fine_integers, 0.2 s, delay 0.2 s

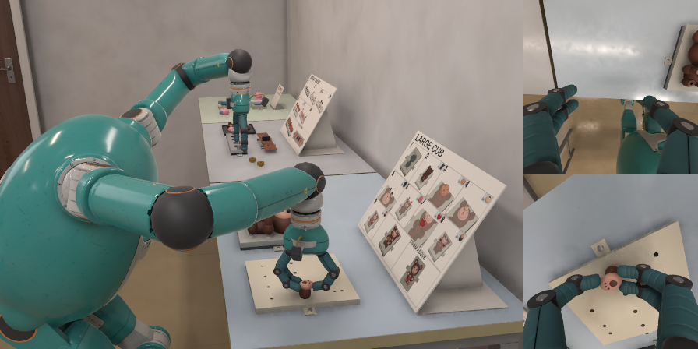R 501 -280 33, 1 0 -100, -95 32 -1, 21, tips 0 -21 130, 12 16 131, -12 18 131. L 386 293 194, 0 0 -100, 9 -100 0, 94, tips 0 56 146, 12 -55 147, -12 -55 147. Base. Camera 371 -1196 596, 4 95 -32, 100 -5 -2
50061,-28023,3325,-18261,25430,-64,2108,0,-2133,12971,1151,1604,13093,-1151,1767,13107,38553,29275,19422,31378,1442,76,9400,0,5599,14552,1151,-5512,14697,-1151,-5510,14707,0,0,0

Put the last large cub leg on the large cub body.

50062,-28030,4143,-18256,25432,-66,526,0,-1847,12830,1151,1443,12965,-1151,1467,12971,38555,29264,19422,31378,1442,75,9447,0,5678,14550,1151,-5547,14693,-1151,-5499,14682,18,15,2
